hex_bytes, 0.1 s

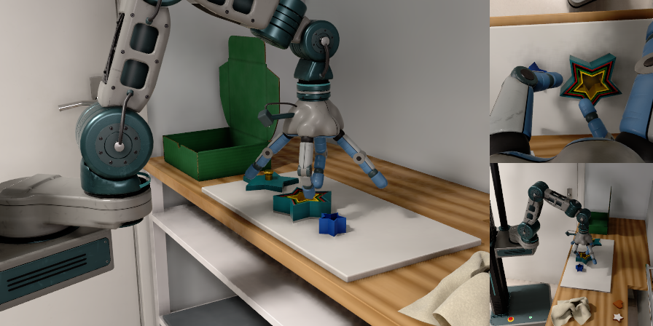R 117 331 1082, 0 100 0, 34 0 94, 42, tips 0 -30 158, 121 0 140, 0 30 158, -122 0 140. Base. Camera 410, -1 26 97, 100 3 0

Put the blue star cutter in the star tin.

7B97B17FF7FD803723BCE8008008008008008008008008007F48007F9800800800
